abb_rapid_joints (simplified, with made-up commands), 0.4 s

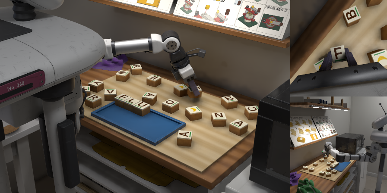R joints -50 95 83 97 89 70 -9, 841 -52 908, 34 -27 -90, -63 -78 -1, 39. Torso joints 552. Base. Camera -408 -843 1624, 69 57 -45, 64 -77 0
MoveAbsJ [-49.7,94.7,83.2,97.0,88.8,70.3,-9.2], v10, fine, tool0;
g_MoveTo 39.0;
Set_torso [552.1];
Set_base [0.0,0.0,0.0];

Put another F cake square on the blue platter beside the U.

MoveAbsJ [-54.9,99.4,80.0,106.4,87.8,72.8,-22.6], v150, fine, tool0;
g_MoveTo 38.0;
Set_base [-0.1,0.0,0.0];
